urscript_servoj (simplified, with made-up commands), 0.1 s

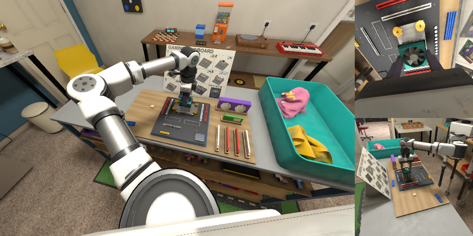R joints -40 104 87 103 76 89 47, 723 -111 935, 0 0 -100, 94 -35 0, 59. Torso joints 583. Base. Camera 245 -9 1369, 63 -7 -77, -11 -99 0
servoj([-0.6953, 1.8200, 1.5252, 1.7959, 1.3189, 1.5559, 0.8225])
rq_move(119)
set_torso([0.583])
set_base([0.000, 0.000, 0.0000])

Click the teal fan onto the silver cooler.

servoj([-0.6932, 1.8099, 1.5387, 1.7987, 1.3312, 1.5456, 0.8212])
rq_move(141)
